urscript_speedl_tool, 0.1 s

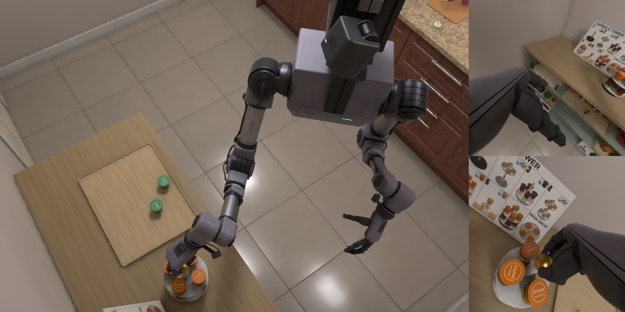R -142 1423 387, 1 100 0, -84 0 -55, 23, tips 14 27 124, 22 66 126, 5 64 125, -12 42 56, -28 39 51. L 419 1406 504, -70 69 15, -2 -23 97, 96, tips 15 12 123, 26 -105 124, 5 -106 125, -16 -106 122, -40 -102 103. Base. Camera 1614, 2 87 50, 100 -2 0

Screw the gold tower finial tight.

speedl(in_tool([0.000, 0.000, 0.000, 0.00, 0.00, 1.64]), a=5) # right
rq_move(233) # right
set_thumb([0.000, 0.000, 0.000]) # right
set_index([0.000, 0.000, 0.000]) # right
set_middle([0.000, 0.000, 0.000]) # right
set_ring([0.000, 0.000, 0.000]) # right
set_little([0.000, 0.000, 0.000]) # right
speedl(in_tool([0.000, 0.000, 0.000, 0.00, 0.00, 0.00]), a=5) # left
rq_move(0) # left
set_thumb([0.000, 0.000, 0.000]) # left
set_index([0.000, 0.000, 0.000]) # left
set_middle([0.000, 0.000, 0.000]) # left
set_ring([0.000, 0.000, 0.000]) # left
set_little([0.000, 0.000, 0.000]) # left
set_base([0.000, 0.000, 0.00])
